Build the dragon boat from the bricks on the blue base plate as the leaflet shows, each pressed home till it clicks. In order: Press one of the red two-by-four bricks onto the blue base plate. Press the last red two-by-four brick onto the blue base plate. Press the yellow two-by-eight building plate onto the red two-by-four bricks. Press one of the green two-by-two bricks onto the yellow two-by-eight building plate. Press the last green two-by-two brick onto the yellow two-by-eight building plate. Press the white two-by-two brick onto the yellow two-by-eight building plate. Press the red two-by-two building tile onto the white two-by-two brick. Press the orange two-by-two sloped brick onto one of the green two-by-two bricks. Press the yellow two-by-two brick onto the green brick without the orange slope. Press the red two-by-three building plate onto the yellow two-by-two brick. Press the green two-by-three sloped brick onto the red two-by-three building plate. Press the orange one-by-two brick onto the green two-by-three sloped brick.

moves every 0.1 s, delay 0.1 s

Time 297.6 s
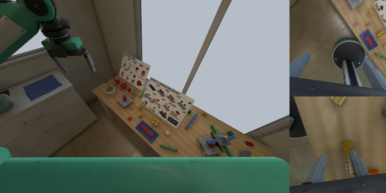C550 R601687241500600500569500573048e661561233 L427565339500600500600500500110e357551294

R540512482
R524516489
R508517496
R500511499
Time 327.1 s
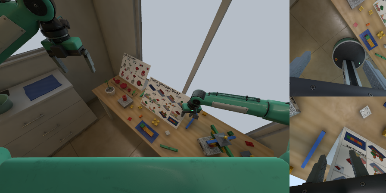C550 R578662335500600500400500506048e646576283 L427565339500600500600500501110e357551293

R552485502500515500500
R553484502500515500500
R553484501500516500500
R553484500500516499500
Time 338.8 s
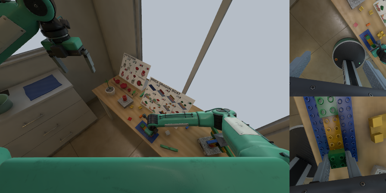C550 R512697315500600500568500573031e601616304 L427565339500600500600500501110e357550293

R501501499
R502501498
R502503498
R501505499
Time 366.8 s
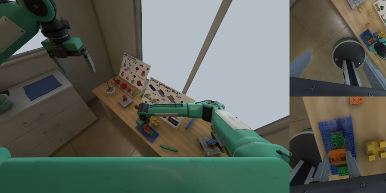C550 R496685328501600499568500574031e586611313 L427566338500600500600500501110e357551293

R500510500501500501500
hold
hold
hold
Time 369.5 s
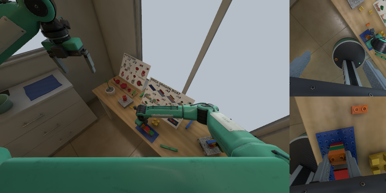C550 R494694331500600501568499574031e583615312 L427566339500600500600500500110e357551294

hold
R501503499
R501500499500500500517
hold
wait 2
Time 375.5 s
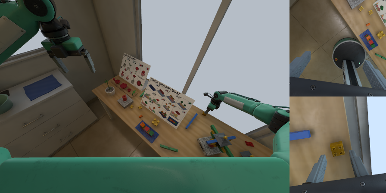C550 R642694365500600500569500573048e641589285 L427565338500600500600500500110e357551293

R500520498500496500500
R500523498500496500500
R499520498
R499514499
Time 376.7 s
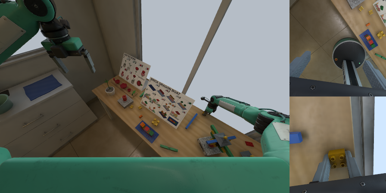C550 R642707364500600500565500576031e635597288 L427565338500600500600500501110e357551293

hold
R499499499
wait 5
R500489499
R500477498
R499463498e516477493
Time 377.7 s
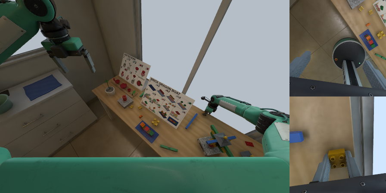C550 R642704364500600500565500576031e635596287 L427565338500600500600500500110e357551293

R496453496e520471489
R489449488e523469482
R481451479
R475457473
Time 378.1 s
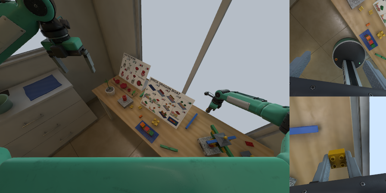C550 R639685361501600500565500576031e645584281 L427565338500600500600500501110e357551293

R470462468
R466467465500501500500
R463470465
R459474468
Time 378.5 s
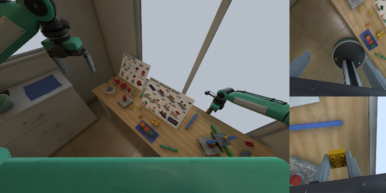C550 R626670348501600500565499576031e653575269 L427565339500600500600500500110e357551293

R454478471
R450483474
R448486477e498499507
R447490480e495502514
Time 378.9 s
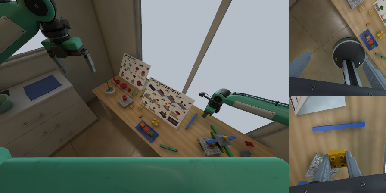C550 R604661335500600500565500576031e655571264 L427565339500600500600500500110e357551294

R446493482500501500500e491507520
R444497485e488512525
R445499487e485513529
R444499488
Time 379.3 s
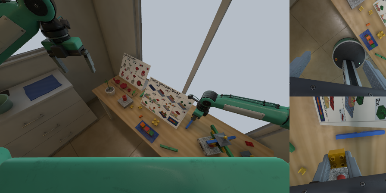C550 R584659330501600500566499575031e653574271 L427565339500600500600500500110e357550294

R444499488
R444499488
R443499488500501501500
R444499489
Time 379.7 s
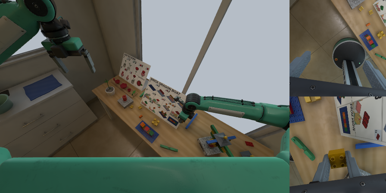C550 R557659324500600500567500575031e641583288 L427566339500600500600500501110e357551293

R444500488e463518537
R445500488e460517536
R444501488e456518534
R445505488
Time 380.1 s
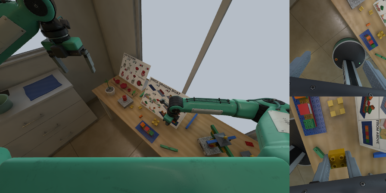C550 R533660319500600500567500574031e625591303 L427565339500600500600500501110e357550293

R447511489
R453522490500501500500
R462533491
R479543494
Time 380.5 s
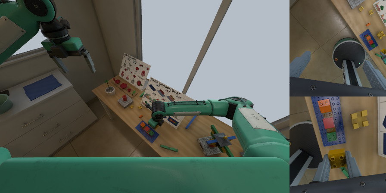C550 R515667316501600499567500574031e610599310 L427566338500600500600500501110e357551293

R494546497501500501500e489520494
R501538499
R502524500
R501511500
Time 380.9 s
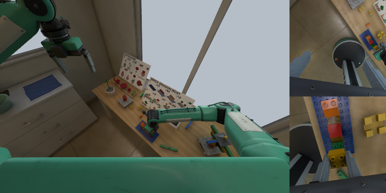C550 R511684315500600500567500574031e603608309 L427565338500600500600500500110e357550293

R501504499
hold
hold
hold
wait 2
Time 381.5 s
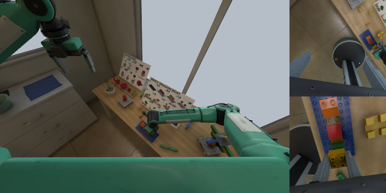C550 R511686315500600500567500574031e602609308 L427565339500600500600500501110e357550293

hold
R502500500
hold
R501499499
hold
R500500499
R501506499
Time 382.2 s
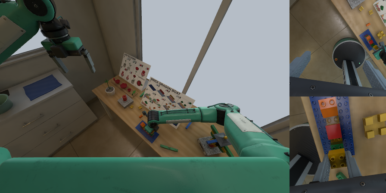C550 R512686315500600500567500574031e603609308 L427565339500600500600500501110e357550293

R502512498500501500500
R502514498
R501513499
R500509500
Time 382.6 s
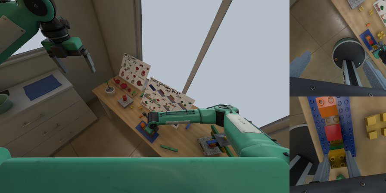C550 R512690315500600500568500573031e602611306 L427565339500600500600500500110e357550293

R499505500
R501501499
R503500498
R503503498
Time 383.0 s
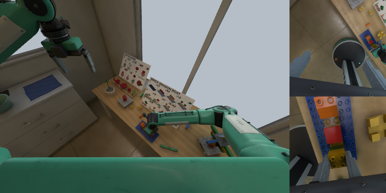C550 R512693315500600500568500573031e602612306 L427565339500600500600500500110e357550293

R501506499
R500507500
R500507500
R500506500
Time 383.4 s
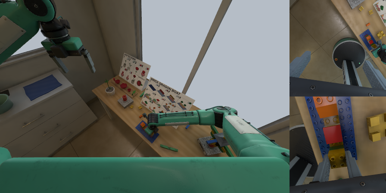C550 R512694315500600500568500573031e601613306 L427565339500600500600500500110e357551294

hold
hold
R500503500
R500500500500500500517
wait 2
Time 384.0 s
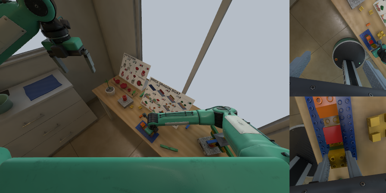C550 R512694315500600500568500573043e601613306 L427565339500600500600500500110e357551293

R501499498
hold
hold
hold
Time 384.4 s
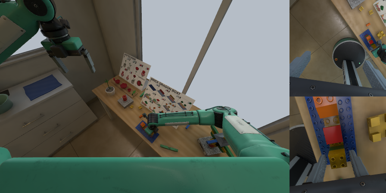C550 R512694315500600500568500573048e601613306 L427565338500600500600500501110e357550293

hold
R501490499
R502479499e504489506
R510467499501499500500e513481506
R521461497501498500500e524477502
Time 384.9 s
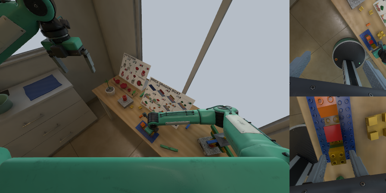C550 R512690315500600500568500573048e602611307 L427565339500600500600500501110e357550293

R535464496500497500500e536475494
R546470495499497500500e544474486
R552474495499497500500e548472480
R552474494500496500500e547470476
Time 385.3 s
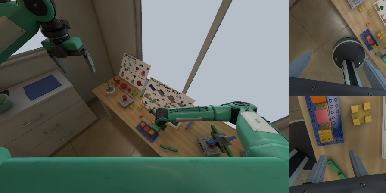C550 R526675314500600500565500576048e617601304 L427566338500600500600500501110e357551293

R551474494500496500500e545470472
R550474495500497500500e542469469
R551474495500497499500
R552474494500496499500
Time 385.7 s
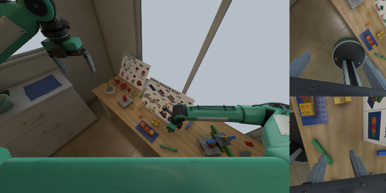C550 R547664312499600500561500579048e636588292 L427565339500600500600500500110e357551293

R551474494499496500500
R551474494499497500500
R550474495500497500500
R550475494500496499500
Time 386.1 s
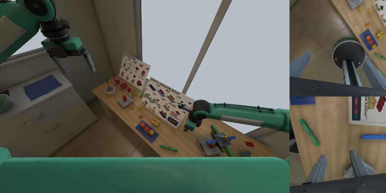C550 R569653310499600500557500582048e652574273 L427565339500600500600500500110e357551293

R551475494500496499500
R552477494500497500500
R553480495500497500500
R552482494500496500500
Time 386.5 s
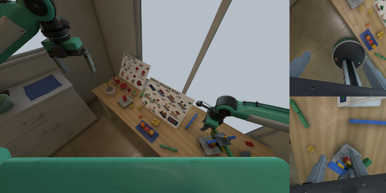C550 R591643308500600500553500585048e660563249 L427565339500600500600500500110e357551293

R553484494499496499500
R554487494499497499500
R555490495500497500500e500490463
R556491494500497500500e498494466
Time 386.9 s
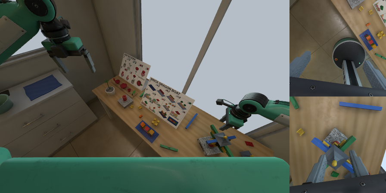C550 R614637306500600500548500588048e661556230 L427565339500600500600500500110e357551294

R555493494500497500500
R556496494500496499500
R555498494500496499500
R555499494500497500500
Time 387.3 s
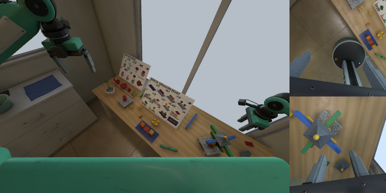C550 R638634304500600500543500590048e660553217 L427565339500600500600500500110e357551294

R556499494500497500500
R556499494500496499500e499500494
R556499494500496499500e500503499
R555500494501497499500
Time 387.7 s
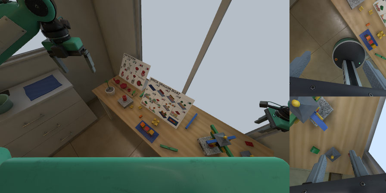C550 R665634302500600500538501593048e659552212 L427565339500600500600500500110e357551294

R555503494501497500500
R554509494500496500500
R549519495500496499500
R543530496500497499500
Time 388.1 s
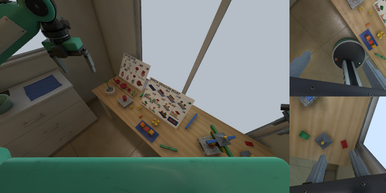C550 R686636300499600500534500594048e660552214 L427565339500600500600500500110e357551294

R532541497500497499500
R521549498500497499500
R510554499500497499500
R503555499
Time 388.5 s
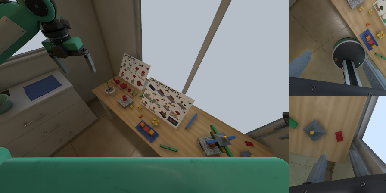C550 R701653299499600500529500596048e661555225 L427565339500600500600500500110e356551294

R500555499501499500500
R499555499
R498553499
R498549499500500499500
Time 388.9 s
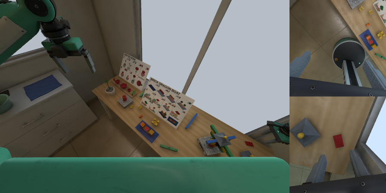C550 R703677298499600500527500596048e661562239 L427565339500600500600500501110e357551294

R499537499
R499524499e495516520
R499510499
hold
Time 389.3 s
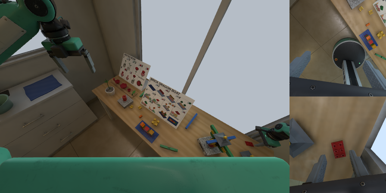C550 R702694298500600500527500596048e659571250 L427565339500600500600500500110e356551293

hold
hold
hold
hold
hold
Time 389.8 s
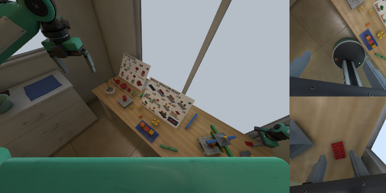C550 R702695298500600500527500596048e659572251 L427565339500600500600500500110e357551294

hold
R498498499
hold
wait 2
R499505500500499500500
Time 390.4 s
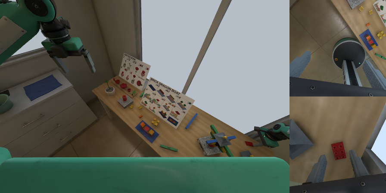C550 R702695298500600500527500596048e659571250 L427565339500600500600500500110e357551294

R500512500500497500500
R501520500500496500500
R502523499500497500500
R500520499500498500500
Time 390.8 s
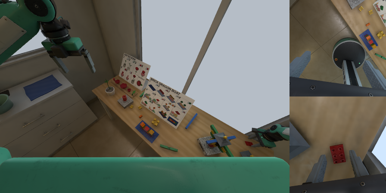C550 R703703299500600500523500597048e656579255 L427565339500600500600500500110e357551294

R499514499
R499508499
R499504499
hold
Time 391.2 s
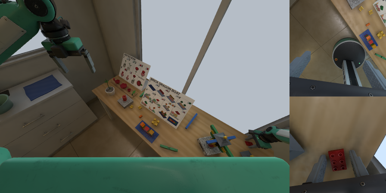C550 R703708298500600500522500598048e655583257 L427565339500600500600500501110e357551294

hold
R500499499500500500460
R500499499500500500460
R499499499500500500460
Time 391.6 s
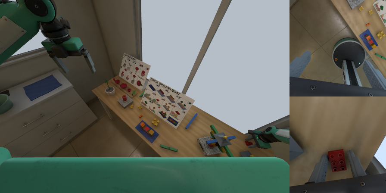C550 R703708299500600500522500598031e654584258 L427566339500600500600500501110e357551294

R499499498500500500490
R499499499500500500490
R499499499500500499490
hold
R499499499500500500500
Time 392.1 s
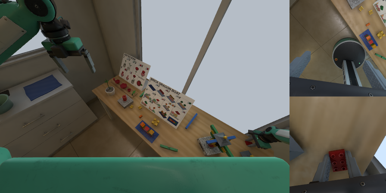C550 R703708298500600500522500598031e655584257 L427565339500600500600500500110e357551294

hold
hold
hold
R499488499
R499476499
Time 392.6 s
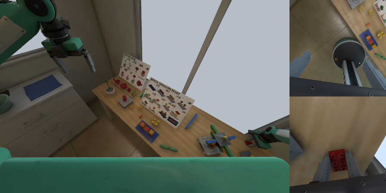C550 R703708298500600500522500598031e655584257 L427565339500600500600500500110e357551294

R499460499
R498449499
R499441499
R499439499
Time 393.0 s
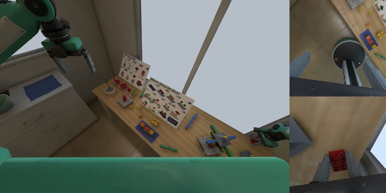C550 R702693298500600500522500598031e659571249 L427565339500600500600500501110e356551293

R499439499
R499440499
R497439499500502500500e500485467
R494440500500503500500e499491468 Le500502502
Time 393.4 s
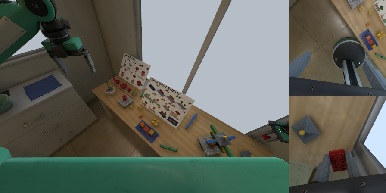C550 R702665299500600500522500597031e661557229 L427565339500600500600500500110e357551294

R488442502500504500500
R480446505500504501500
R468455507499504501500
R458462511499504500500
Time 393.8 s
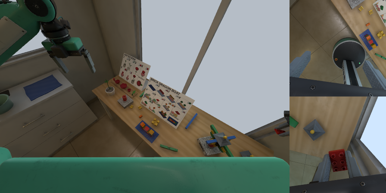C550 R698644300500600500527500596031e660555220 L427566339500600500600500500110e357551294

R449474514500504500500
R444485514500504501500
R441493515500503501500e501502504
R441497515500503501500e502505510
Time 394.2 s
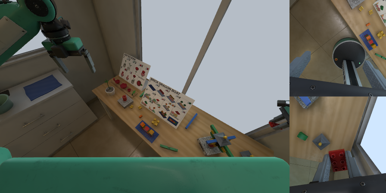C550 R675632306501600500534500594031e660554216 L427566339500600500600500501110e357551294

R441499515500504501500e502505515
R441500515500504500500
R442500514500504500500
R441499515500504500500
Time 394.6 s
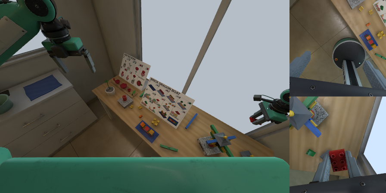C550 R651632313501600500539500592031e661555223 L427565339500600500600500500110e357551294

R441500514500504501500
R442503512500503501500
R442505511500503500500
R441507509500504500500
